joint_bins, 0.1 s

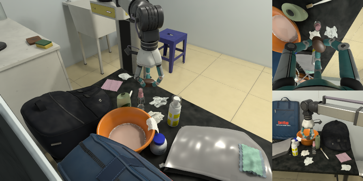R joints -59 211 211 0 -90 -104, 490 741 929, 0 0 -100, -96 29 0, 34, tips 0 -24 146, 23 13 146, -21 12 146. Torso joints 696. Camera 920 1086 1343, -55 -53 -64, -67 74 -3

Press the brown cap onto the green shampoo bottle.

132 128 128 129 128 111 34 128 129 128 127 127 128 129 128 127 128
